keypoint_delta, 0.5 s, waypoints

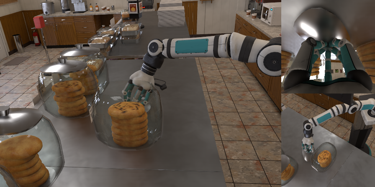R -72 497 900, -49 86 -15, -50 -42 -76, 18, tips 0 -18 145, 17 -6 146, 9 14 146, -10 13 145, -15 -5 146. Camera 537, -3 45 89, 100 7 0

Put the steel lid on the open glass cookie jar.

R501466494491493499503506523t500514492i475509483m485479483r514480484l525509482
